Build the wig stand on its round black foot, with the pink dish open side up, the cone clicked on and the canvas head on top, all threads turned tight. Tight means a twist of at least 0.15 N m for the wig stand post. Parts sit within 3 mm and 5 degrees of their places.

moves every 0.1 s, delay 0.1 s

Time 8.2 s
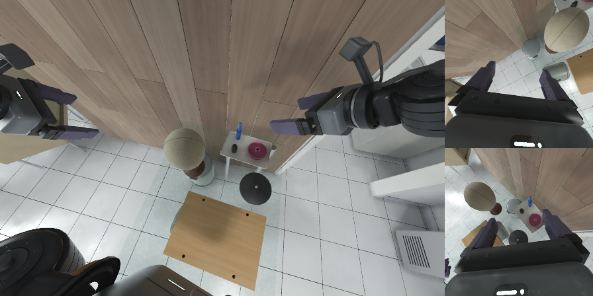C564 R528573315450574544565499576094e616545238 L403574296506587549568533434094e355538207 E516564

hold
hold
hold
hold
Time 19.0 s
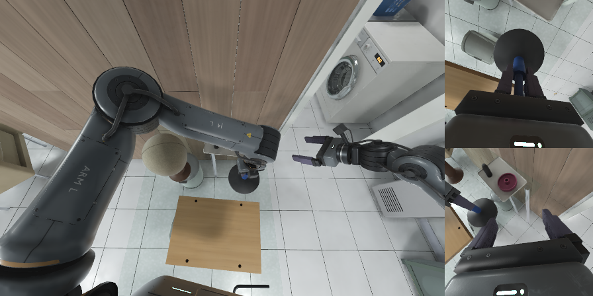C564 R577634314446571545564500577094e638574211 L526657295500600500600500495027e461551296 E512564

L500503501500554500500
L500503501500554500500e509484492
L500503501500554500500
L500503501500554500500
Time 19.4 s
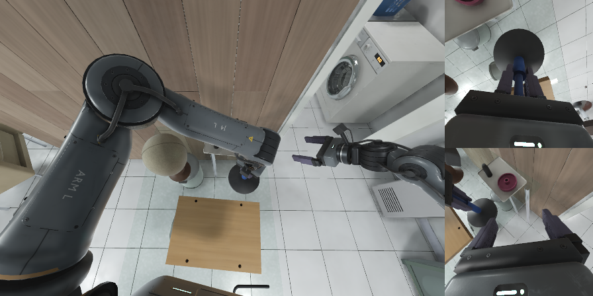C564 R577634314446571545564500577094e638573211 L526656295500600500565500424027e465544292 E512564

L500503501500554500500e507491494
L500503501500554500500e504497497
L500503501500554500500e501501500
L500503501500555500500e500502501
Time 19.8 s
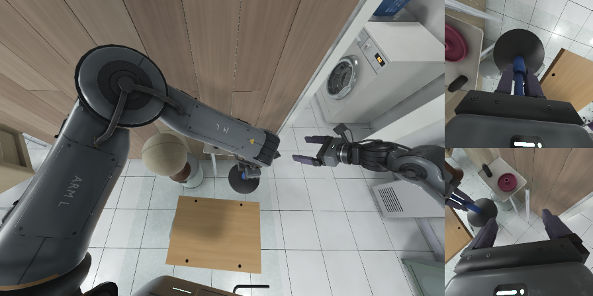C564 R577634314446571545564500577094e638573211 L526656295500600500489500401027e466541291 E512564

L500503501500554500500e500502501
L500503501500554500500e501501500
L500503501500554500500e501502500
L500503501500554500500e502500499
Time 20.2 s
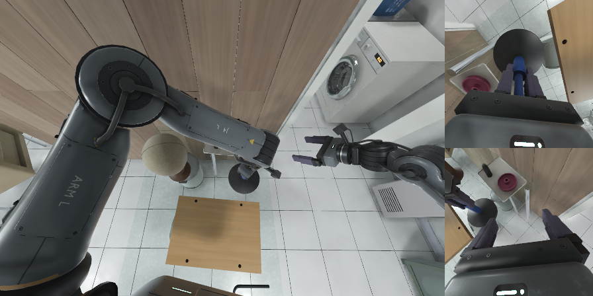C564 R577634314446571545564500577094e638573211 L526657295500600500420500440027e466541291 E512564

L500503501500553500500
L500503502500548500500
L500503502500539500511
L500503502500523500500
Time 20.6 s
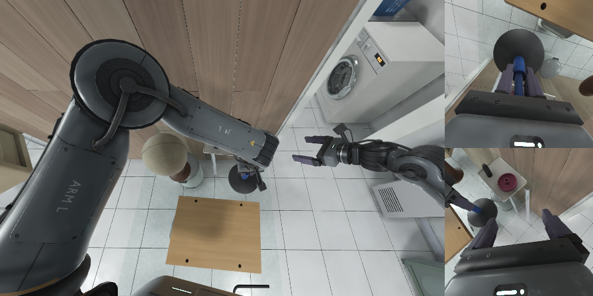C564 R577634314446571545564500577094e638573211 L526657295500600500400500507027e469537288 E512564

hold
hold
hold
hold
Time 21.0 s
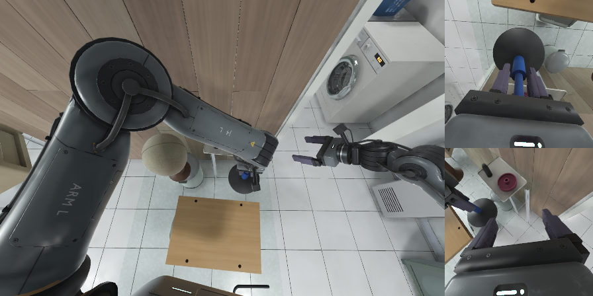C564 R577634314446571545564500577094e638574211 L526657295500600500401500513038e470537288 E512564

hold
hold
L500500499500484500500
L500500500500467500500
L500500500500455500500
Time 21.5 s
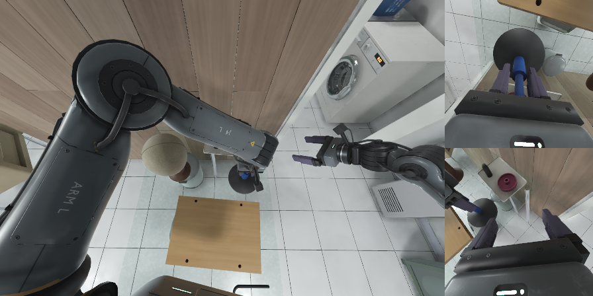C564 R577634314446571545564500577094e638573211 L526657295500600500402500480038e468539289 E512564

L500500500500449500500
L500500500500446500500
L500500500500446500500
L500500500500446500500
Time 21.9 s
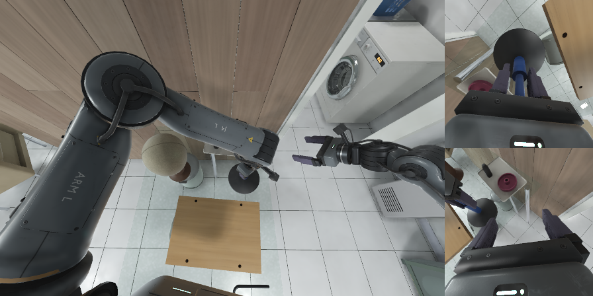C564 R577634314446571545564500577094e638573211 L526657295500600500448500415038e464546294 E512564

L500500500500446500500
L500500500500446500500
L500500500500445500500
L500500500500445500500e495512504
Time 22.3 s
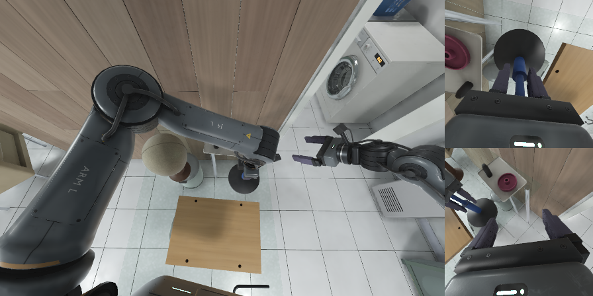C564 R577634314446571545564500577094e638573211 L526657295500600500518500402038e460554297 E512564

L500500500500446500500
L501500500500446500500
L500500500500446501500e497514503
L500500500500446501500e499504501
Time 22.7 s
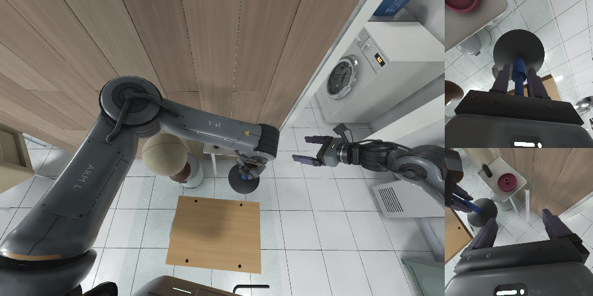C564 R577634314446571545564500577094e638574211 L526657295500600500585500447038e459560298 E512564

L500500499500446500500e501495499
L500500499500446500500e500499500
L500499500500445500500e500500500
L500500501500445500500e500500500
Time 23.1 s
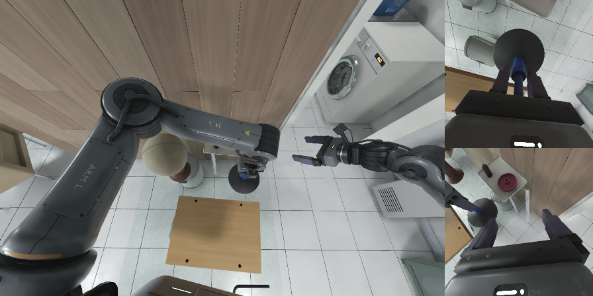C564 R578634314446571545564500577094e638573211 L526657295500600500596500527038e459559298 E512564

L500500500500446500500e500500500
L500500500500446500500e500501500
L500500500500446500500e500501500
L500500500500445500500e500500500
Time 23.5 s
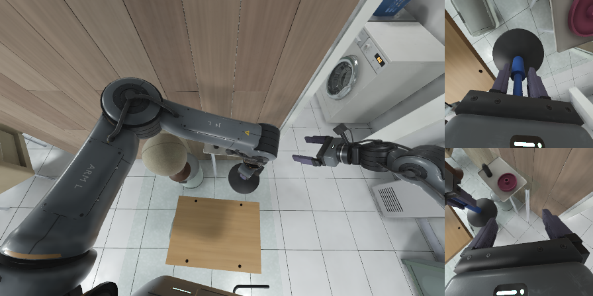C564 R577634314446571545564500577094e638573211 L526657295500600500545500589038e459559298 E512564

L500500500500445500500e502497499
L500500500500446500500e500500500
L500499500500447500481e500499500
L500500500500452500500e500499500
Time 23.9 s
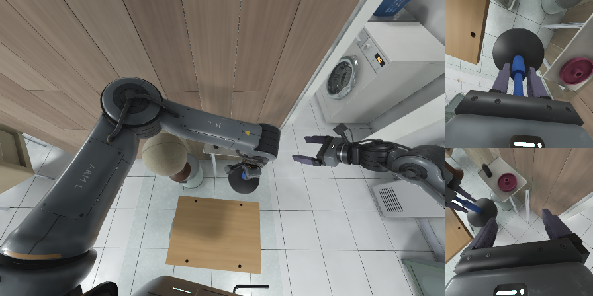C564 R577634314446571545564500577094e638573211 L526657295500600500465500594038e459559298 E512564

L500500500500461500500
L499500500500478500500
L499500500500493500500
hold
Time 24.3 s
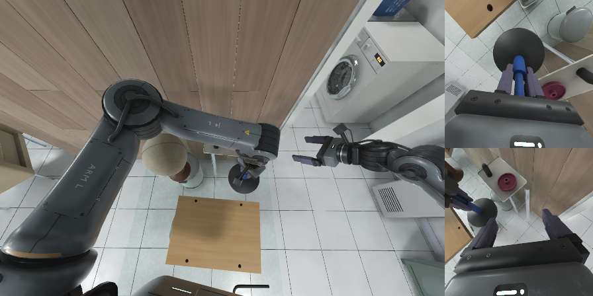C564 R578634314446571545564500577094e638573211 L526657295500600500433500574027e458560298 E512564

hold
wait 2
L499500500500515500500
L499500500500532500500
L499500500500542500500e504487497
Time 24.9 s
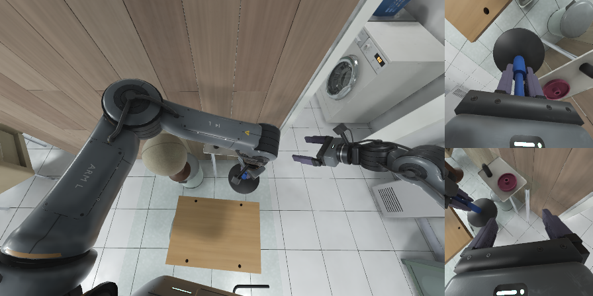C564 R578634314446571545564500577094e638573211 L526657295500600500459500591027e459559298 E512564

L499500500500548500500
L499500501500551500500
L499500501500552500500e506484495
L499500501500552500500
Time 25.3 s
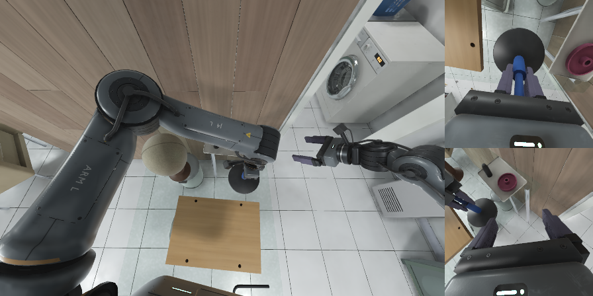C564 R578634314446571545564500577094e638573211 L526657295500600500524500597027e461552296 E512564

L499500501500552500500
L499500502500552500500e508484493
L499500502500552500500
L499500502500551500500
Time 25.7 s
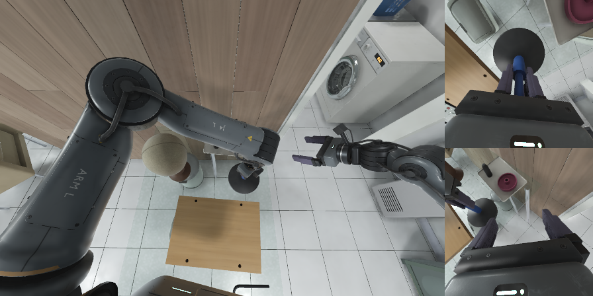C564 R578634314446571545564500577094e638573211 L526657294500600500586500551027e464546294 E512564

L500500502500551500500
L500500502501552500500
L500500502501552500500e505492495
L500500502501552500500e501499499
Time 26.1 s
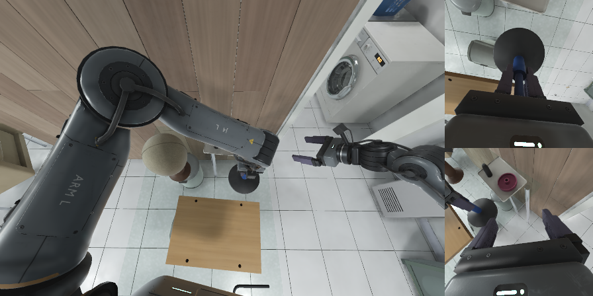C564 R577634314446571545564500577094e638573211 L526657294500600500594500467027e466541291 E512564

L501500502501552500500e501499499
L501500502500551500500e501499499
L501500502500552500500e499502501
L501500502500552500500e499501501
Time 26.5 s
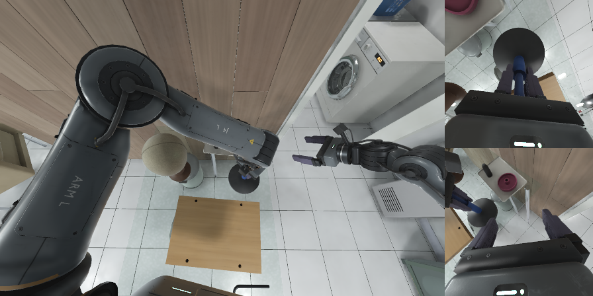C564 R577634314446571545564500577094e638573211 L526657294500600500552500415027e466541291 E512564

L501500502500552500500e500499500
L502500502500552499500e501498499
L502500501500552499500e502497498
L502500501500552500500e500501500
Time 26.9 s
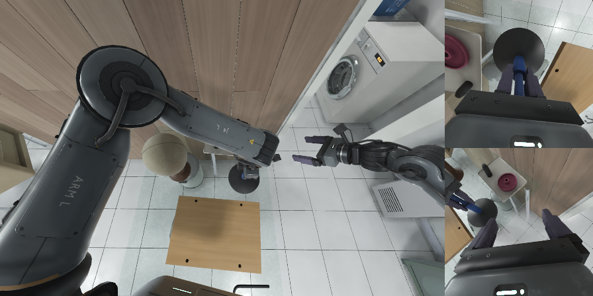C564 R577634314446571545564500577094e638573211 L526657295499600500468500405027e467540290 E512564

L502500501500551499500e498504502
L501500501500551499500e500500500
L501500500500552500500e500501501
L501500500500552500500
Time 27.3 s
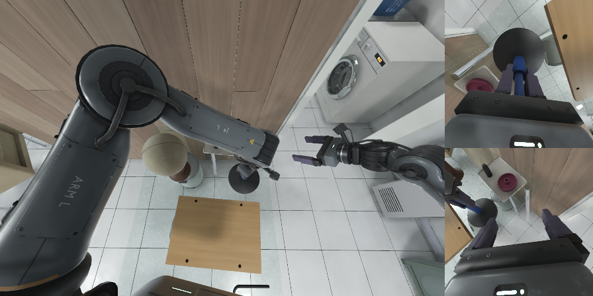C564 R577634314446571545564500577094e638573211 L526657295500600500415500447027e467541291 E512564

L501500500500550500500
L501500500500544500500
L501500500500536500511
L500500500500521500500
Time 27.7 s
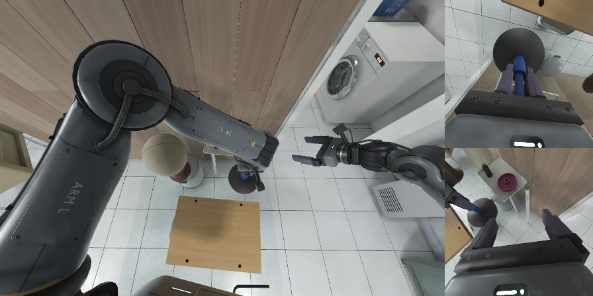C564 R577634314446571545564500577094e638574211 L526657295500600500401500511027e470537288 E512564

L500500500500507500500
hold
hold
hold
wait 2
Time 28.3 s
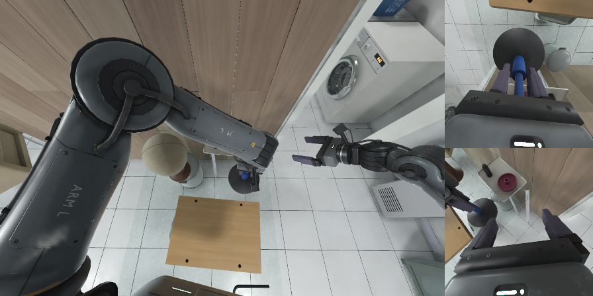C564 R577634314446571545564500577094e638574211 L526657295500600500402500517038e470536287 E512564

L500500500500484500500
L500500500500467500500
L500500500500455500500
L500500500500449500500
